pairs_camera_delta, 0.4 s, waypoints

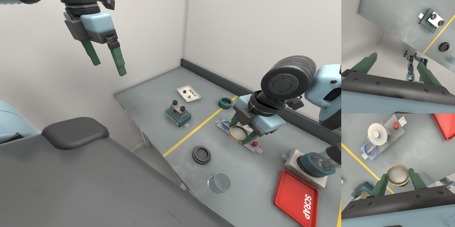R 234 64 387, 0 65 76, 29 72 -62, 58. L -189 -145 344, 0 66 75, 85 40 -35, 110. Base. Camera 1292, 0 -66 -75

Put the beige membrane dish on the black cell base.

R: position x=-95 y=+43 z=+14 rotation rx=-0.1 ry=-6.6 rz=-7.4 grip=-6 | L: position x=+0 y=+1 z=+1 rotation rx=-0.1 ry=+0.0 rz=+0.0 | base forward=+0 left=+0 turn_left=+0.0
